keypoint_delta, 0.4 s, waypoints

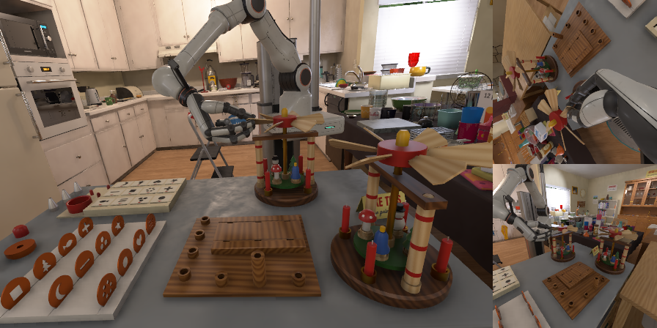R -6 138 711, 99 11 -5, -12 85 -51, 0, tips 21 54 177, 34 75 179, 9 77 178, -14 61 79, -31 60 72. Base. Camera 371, -3 35 94, 100 8 0

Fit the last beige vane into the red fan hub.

R491500501502491505500509494t500494500i500508500m500507500r500499502l500499502 B500500500
